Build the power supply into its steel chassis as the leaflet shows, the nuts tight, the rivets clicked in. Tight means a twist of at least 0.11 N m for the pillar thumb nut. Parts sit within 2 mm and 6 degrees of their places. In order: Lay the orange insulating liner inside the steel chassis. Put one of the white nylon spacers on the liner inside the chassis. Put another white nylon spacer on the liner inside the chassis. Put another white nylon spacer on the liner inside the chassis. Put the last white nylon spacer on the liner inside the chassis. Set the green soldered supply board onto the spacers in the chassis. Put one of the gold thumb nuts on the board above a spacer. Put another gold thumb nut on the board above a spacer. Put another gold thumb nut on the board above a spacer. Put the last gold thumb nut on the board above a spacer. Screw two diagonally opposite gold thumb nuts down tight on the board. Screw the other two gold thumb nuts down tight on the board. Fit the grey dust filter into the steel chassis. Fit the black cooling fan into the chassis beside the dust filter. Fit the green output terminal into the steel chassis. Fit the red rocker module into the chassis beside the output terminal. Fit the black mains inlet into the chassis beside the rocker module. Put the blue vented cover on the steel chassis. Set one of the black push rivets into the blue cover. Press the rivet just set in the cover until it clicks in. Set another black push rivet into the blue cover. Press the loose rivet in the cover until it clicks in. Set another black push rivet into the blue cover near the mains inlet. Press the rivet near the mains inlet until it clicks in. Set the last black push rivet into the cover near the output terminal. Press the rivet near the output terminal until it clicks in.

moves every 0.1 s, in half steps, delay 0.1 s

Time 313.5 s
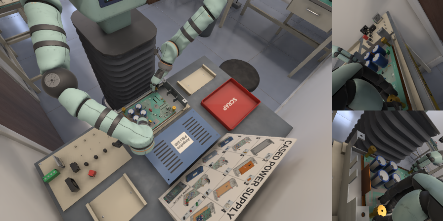C561 R491668319501600500492500600020t512523604i518556606m503555606e437603332 L505669376500600500562500579009t514473605i518452606m504451605e562569417

R498500502496388503500 L502496502500616500500e470508473
R498500502496428503500 L502496502500616498500
R498500502498472502500 L504496501500614498500
L502496500500614500500
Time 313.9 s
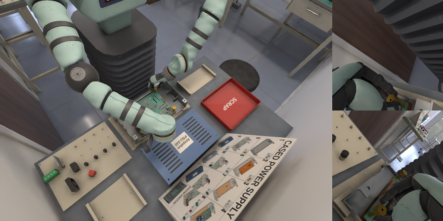C561 R491668319500600500427500568020t512523604i518556606m503555606e449602336 L506669376500600499600500502009t513472605i518452606m503450605e555569411

L502496500500610500500e440538467
L500496500500570498500
R499496504 L500496500500524498500
L500496502
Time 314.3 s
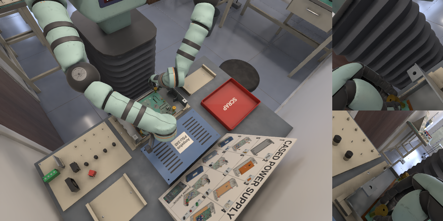C561 R491669319500600500425500566020t512523604i518556606m503555606e450602337 L506669376499600500576501435009t512472605i518451606m503450606e544574405

L500496502500500500500
hold
hold
R498496502t500501500i500497500m500497500 Lt501489497i499509497
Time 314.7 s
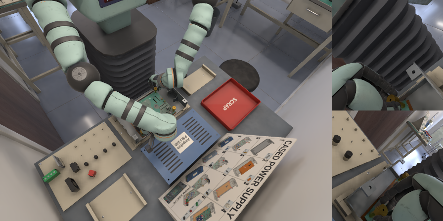C561 R491669319500600500425500566020t512523604i518556606m503555606e450602336 L506669376499600501574501433009t512472605i518452606m503450606e543575405

R498496502498502500500t500504500i500494500m500494500 L500496502500492500500t500496499i500504499m500502499
L500494502500452498500t500501500i500499500m500499500
R498496502500502500500t500504500i500494499m500494499 L500492502500408498500t500501500i500499500m500499500
Rt500504500i500494499m500494499 L500492502498388500500t500502500i500498500m500498500
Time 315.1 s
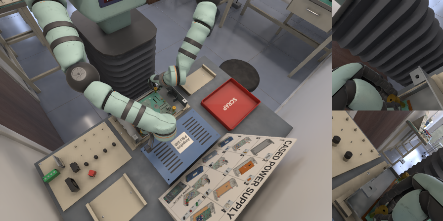C561 R491669319500600499426500567012t512526604i518551606m503550606e450602336 L506668376501600500589500454011t512473605i518450607m503449606e547574406

R499496504500510500500t500501499i500498499m501498499 L498494502498386502500t500502500i499498500m500498500
R499496504500548500500t501506498i499495498m501498499 L496496501500384502500t500505500i499495499m500495500
R498496502500588500500t501510497i499494498m501498499 L496496501500384502500t501503500i499494498
R496498503500608498500m500498499 L496496501500384502500i500496499m500498500
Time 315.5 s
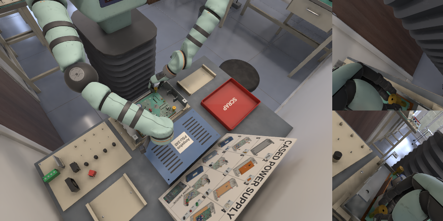C561 R491669319499600499445500584010t513526604i518550605m504548605e448602336 L506668375500600500592500538018t512476605i518446606m503445606e559568415

R497496505500612498500 L496496501500384500500i500499500
R497496505500614500500t501510497i500493497m500497498e402514479 L498498502500386500500i500501500e480508484
R499496504500616500500t502511496i500493497 L501500504500386500500
R499496504500614498500t503513496i499492497m500496498 L501498504500384498500e478548484
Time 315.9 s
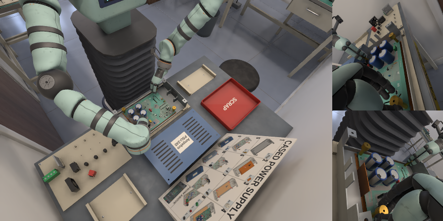C561 R491669320498600500539501592009t511527604i518548605m503549605e424605330 L506668375499600500519500598021t513477605i518444605m503444606e556568412

R499496504500614498500 L498498502500384498500
R498496502500614498500 L496502503500386500500e482596500
R500498502500614498500t503512496 L499504504502394500500e479600506
R501498504500610498500 L501502506502434498500
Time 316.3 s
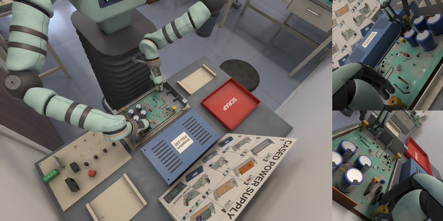C561 R491669320498600500595502530008t512528604i517550605m503549605e404605332 L506668375499600500438500579021t513477605i518444605m503444606e552585412

R501498506500604498500e458528527 L498500502500476498500
R501498506500606498500
R501496504498610498500e499580555
R500496502498578498500
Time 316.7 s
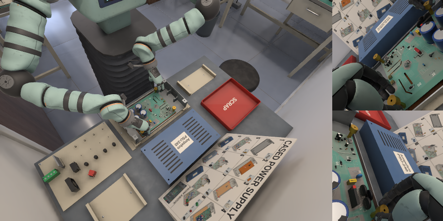C561 R491669320499600502592501461008t512528604i517550605m503549605e398611337 L506669375500600500430500572021t513477605i518444605m503444606e550587411

R500496502498532498500
Rt502509497i500492497
Rt501507498i500493498m501497499
Rt501506498i500494498 Lt500497500i500502500m500503500
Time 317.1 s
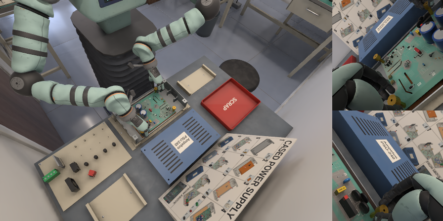C561 R491669320501600501579500439009t513528604i518549605m503549605e399619342 L506669375500600500431500572021t513477605i518444605m503444606e550587411

Rt500503499i499498499m500499499 L501498504t500494500i500505500m500506500
R499496504498496502500t500501500i499500500m499500500 L501498504500502500500i500505500
R499494506498460502500t500499500i499501500m499501500 Lt500499500i500505500m500506500
R499492506500414502500t500498500i500502500m500502500 L500498502500502500500i500506500m500506499
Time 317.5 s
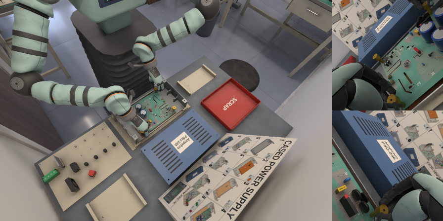C561 R491669320500600500583501444011t512527604i517551606m502550605e399619342 L506669375500600500431500573013t513474605i518448606m503449606e550587411

R498492502502394500500t500497500i500502500m500502500 Li500501499m500506499
R498494500502392500500t500497500i500503500m501502499e525450462 L501498504498504500500t500495499i500502499m501502499
R498494500500390500500t500499500 L501496504498536500500t501489497i500504498m501502499
R500494502502386498500 L501496504500578500500t501484495i500508497m501503498
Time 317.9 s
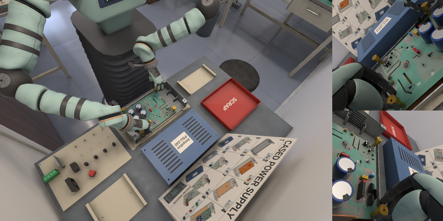C561 R491668320498600500598502519016t512524604i517554606m503553605e400606333 L506669375500600500435500576011t513475605i518450605m503452606e551587411

R501492504502384500500 L501496504500604500500t501484495i499509497m500504498e546448523
R503494504502384500500 L500496502498614500500t500485495e536432517
R502496502500384500500i500501499m500502500 L500496502498616502500
R500496502500384502500t500499500 L500496502500616500500t499486495
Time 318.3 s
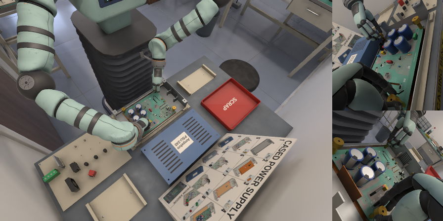C561 R491668320501600500539500592017t512525604i517555605m503554605e423604330 L506669375500600500518500598008t515472605i517451605m503453605e560574416

R498496502498384502500i500501500 L501496504500616500500
R498496502498384502500 L501496504500618500500
R498498502498384502500 L501496504500616500500
R498500502498384502500 L500496502500616500500e478508480
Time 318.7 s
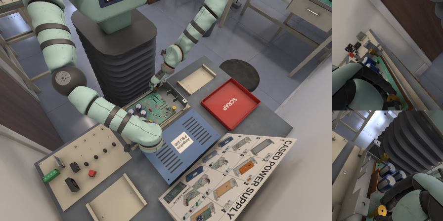C561 R491668319501600500464500593019t512524604i517556605m503555605e441602333 L506669376500600500582500557008t515472604i517450605m503453605e560567416

R498500502496418503500 L502496502500616500500
R498498502496466503500 L502496502500616498500t498487496i500510497m501505498
L500496502500614498500
L500496502500612500500e433532461
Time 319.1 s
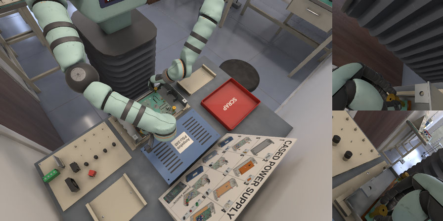C561 R491668319500600500425500566019t512524604i517556605m503555605e449602336 L506669376500600500593500463008t513471604i518450606m503451606e549571408

L500496502502578500500
L501496504502532498500
Lt498490497i499507497
Lt499491497m500505497
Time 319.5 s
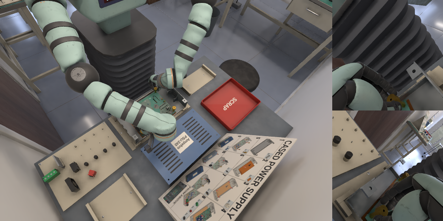C561 R491669319500600499425500566019t512524604i517556605m503555605e449602336 L506669375500600501573500432008t513472605i518451606m503451606e543574404

Ri500499500
Rt500504501i500495500m500496501 Lt500496499i500503499m500502499
R499498504502500500500 L500496502498496500500t501500500i500500501m501500500
Ri500494500m500495500 L500494502498464500500t500501500i500499500m501499500
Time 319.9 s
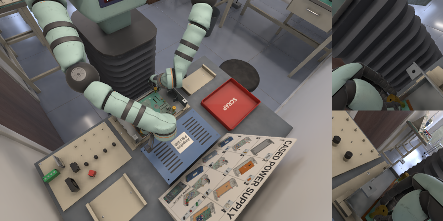C561 R491669319500600500425500566016t512525604i517553606m503554606e449602336 L506669376500600500574500433009t512472605i518450605m503451606e542574404

R499496504500502500500t501500500i500494500m500494500 L501492504500418500500t500502500i500499500m500498500
Ri500494500m500494500 L501492504500392500500t500502500i500498500m500498500
R499496504500504500500t500500499i500499499m500494499 L498494502500386502500t500504500i500497500m500497500
R498496502500534500500t500505499i500496499m501499499 L498496502500384502500t500503500i500496499m500495499
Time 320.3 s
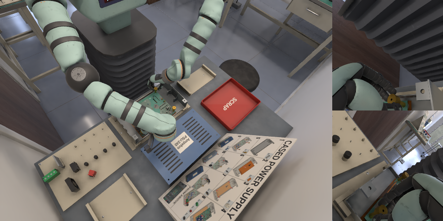C561 R491669319500600500426500567012t513524605i518549606m503548606e449602336 L506668376501600500599499488015t513475605i518447606m503447606e553571410

R498498502498578500500t500511497i500493497m501499498 L496496501500384502500
R499498504500604498500t501514496i500491497m501498498 L496496501498384500500i500499500m500498499
R498496502500612498500t501512497 L496496501500384500500
R496496503500614500500e408512478 L496498501500384500500m500501500
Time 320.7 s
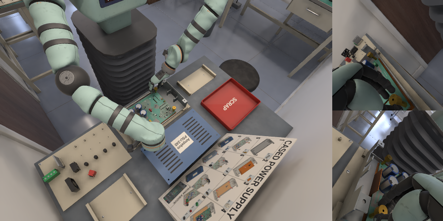C561 R491669320500600499478500598009t512526604i518548606m504548605e442603334 L506668375500600500573500569021t512477605i518444605m503444605e559565415

R499496504500614500500t503512497m500497499 L500498502500384500500
R499496504500614498500t504514496i499492497m500496498 L503498504500384500500e491552494
R499496504500614498500t505515495i498491496m500495498 L501498506500384500500t500499500e477560486
R499498504500614498500 L499500504500384498500
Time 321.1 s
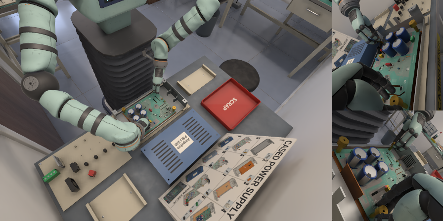C561 R491669320499600499561501579008t511527604i519548605m504548605e420606330 L506668375499600500493499600021t512477605i518445606m503444605e557571413

R498498502500614498500 L498502502500386498500e474602501
R499498504500612498500i499490497 L499502504500420498500e484592513
R501498506500606498500t504513496i500488496e453520522 L499500506500466498500
R502498508500604500500e472558542 L499498504500492500500
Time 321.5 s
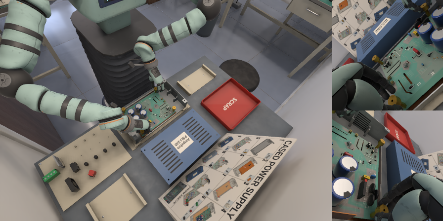C561 R491669320499600500600501506008t512528604i517550606m503549605e401605332 L506668375500600500432500573020t512477605i518445606m503444605e552588413

R501498506500610500500e495580554
R501496504498588498500
R499496504496544499500
hold
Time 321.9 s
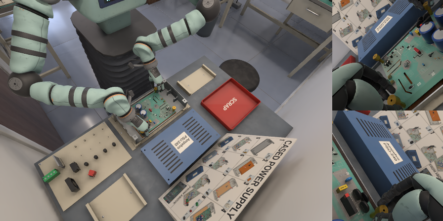C561 R491669320501600501580500440008t512528604i519548606m503549605e399619342 L506669375500600500431500572020t512477605i518445606m503444605e552589413

hold
hold
Rt506513496m500494497
hold
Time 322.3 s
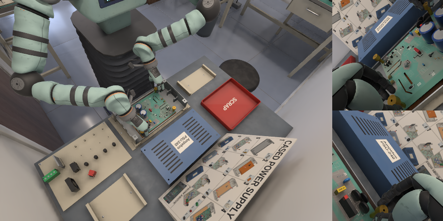C561 R491669320501600500579500439008t512528604i519548606m503549605e399619342 L506669375500600500431500572020t512477605i518445606m503444605e551589413

hold
hold
hold
hold
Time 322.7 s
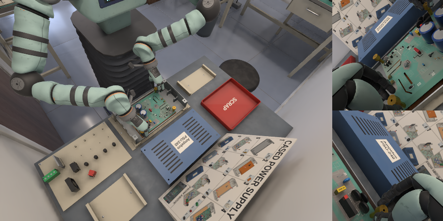C561 R491669320501600500579500439007t513528604i519548606m503548605e399619342 L506669375500600500431500572020t512477605i518445606m503444605e552589413

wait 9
Ri498488495
Rt502507498i498494498m501497499 Lt500494500i500506500m500505500
Rt499500500i500500501m500499500 L501498504
R499496506498472502500t500499500i500501500m500501500 L501498504500502498500t500494500i500507500m500506500
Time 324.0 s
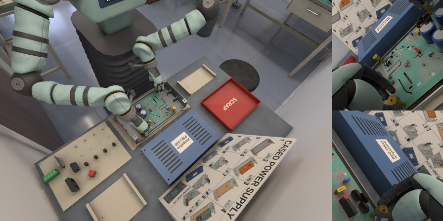C561 R491669320501600500579500439008t513528604i519548606m503548605e399619342 L506669375500600500431500572018t512476605i518446606m503445605e552589413

R499494506500424502500t500498500i501501500m500502500 Lt500499499i500507499m500506499
R499494504500396502500t501498500i500501499m500502499 L500498502500502500500t500500499i500502499m500506500
R498494500500392500500t501497500i500503499m500501499e522440457 Lm500503500
R500494500500390500500t500497500i500506499m500504499 L501498504500522500500t501491498i499505498m500500499
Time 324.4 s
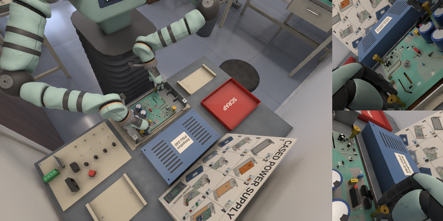C561 R491668320499600500598501482012t513526604i519550606m502552606e398609335 L506669375500600500432500573011t512475605i518451606m503452605e552589413

R500494502500386500500i499506499m501504499 L499498504498566500500t501485497i499508498m500501499
R501494504500384500500m501503500 L499496504498598500500m501501499e546450523
R501496504502382500500i499501500 L501496504500612500500t501486496i499509497m501503498
R500496502502382500500 L500496502500616500500t501486495i499511496m501504498e529426511
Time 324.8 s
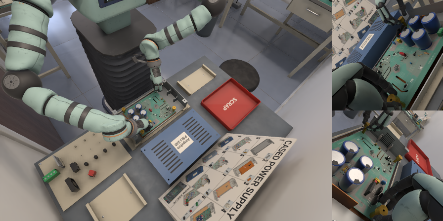C561 R491668320500600499579501562020t513523604i519556605m503556605e410605331 L506669375500600500469500595009t513472605i518451606m503451605e558584416

R500496502500384502500 L500496502498616500500t501485495
R500496502498384502500m500499500 L501496504500616500500
R498496502498382502500 L501496504500616500500
R498498502498382502500 L501496504500616500500
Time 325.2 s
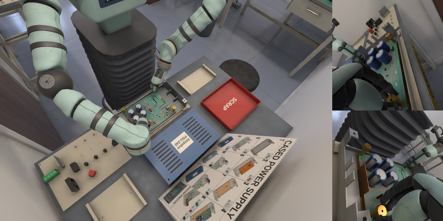C561 R491668319501600500503499600020t513523604i518556605m503556605e433603331 L506669376500600499553500585009t513472605i518452606m504451605e562570417

R498500502498382500500 L503496504500616500500
R498500502496404503500 L503496504502616500500e468516474
R499498504496450503500 L502498502502616500500
R499496504 L502498502500614500500m500506497
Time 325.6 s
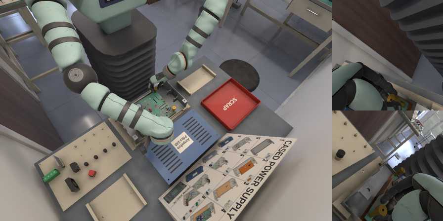C561 R491669319501600501429500571020t513523604i518556605m503555605e449602336 L506669376499600500599501513008t513472605i518451606m504451605e556568413

L500496502500612500500e435530460
L500496502500592498500e445528470
L501496504500546498500
hold
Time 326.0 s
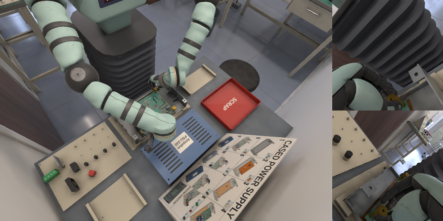C561 R491669319500600500425500566020t513523604i518556605m503555605e449602336 L506669375500600500577500436008t514471605i518451606m503451605e544574405

hold
L501496504500500500500t498486495i499512496
hold
hold
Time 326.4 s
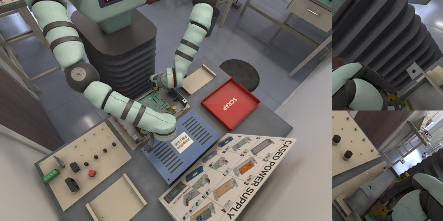C561 R491669319500600500425500566020t513523604i518556605m503555605e449602336 L506669375500600500574500432008t514472605i518451606m503451605e543575405

hold
Rt500502500i500498500m500498500 Lt499489496i499510496m501504498
R498496502t500505500i500495500m500495500 L501496504500490500500t499496499i500504499m500502500
R498496502500502500500 L501494504500450500500t500501500i500499500m500499500
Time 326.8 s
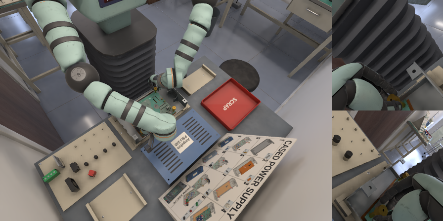C561 R491669319500600500425500566018t513524604i518555605m503554605e449602336 L506669376500600500575500433009t514472605i518451606m503451605e544575405

Rt500505500i500495500m500495500 L501492504500410500500t500501500i500499500m500499500
R501496504500502500500t500499500i500495500m500495500 L501492504500390500500t501501500i500498500m500498500
R499496504500510500500i500495500m500499500 L499494504498384500500t501502500i500498500m500498500
R499496504500548500500t500505499i499498499m500499499 L496496503498384502500t500505500i499495499m500496499
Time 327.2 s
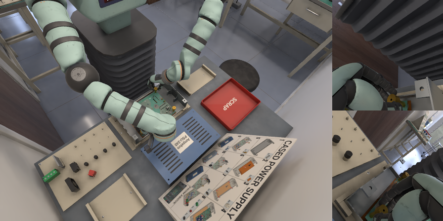C561 R491669319500600500426500567011t513526605i518551606m503550606e449602336 L506668376501600500599499483013t513473605i518448607m503448606e555572412

R499498504500588500500t501511497i499496498m500499499 L496496501500382502500t499504500i499495499m500495499
R497498505500606500500t501513497i499496498m500498499 L498496498500382502500i500497499
R496496503500612500500t501510497 L498496500500384502500t499500500m500499500e493492493
R499496504500614498500t501511497e400514479 L498496502500384500500
